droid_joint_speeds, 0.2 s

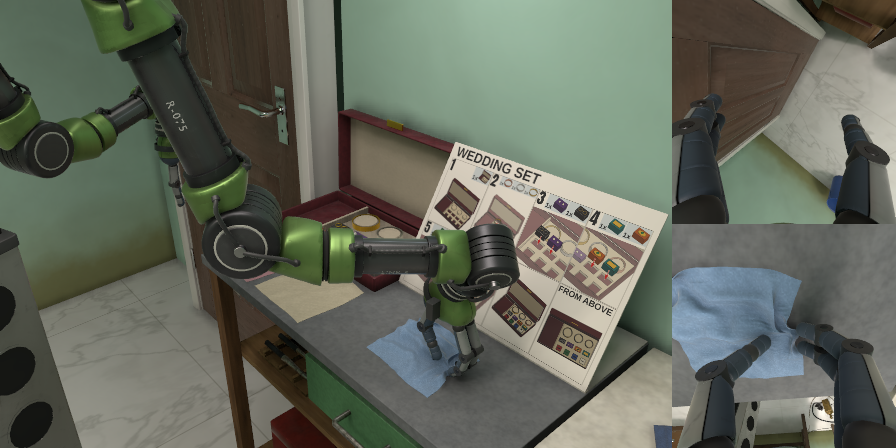R joints 57 10 75 32 -108 57, 348 -529 822, -1 -2 -100, -35 -94 2, 28, tips 0 -23 145, 12 22 146, -12 22 146. L joints 0 14 85 0 -110 0, 596 220 905, 48 0 -88, -88 0 -48, 126, tips 0 75 145, 12 -74 147, -12 -74 147. Torso joints 734. Camera -424 -798 1514, 75 46 -47, 51 -86 -4

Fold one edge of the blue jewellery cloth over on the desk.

[0.00, 0.01, -0.07, -0.01, 0.05, -0.03, 0.78, 0.000, 0.000, 0.000, 0.000, 0.000, 0.000, 0.000, 0.000, 0.000, 0.00, 0.00, 0.00, 0.00, 0.00, 0.00, 0.00, 0.000, 0.000, 0.000, 0.000, 0.000, 0.000, 0.000, 0.000, 0.000, 0.000]
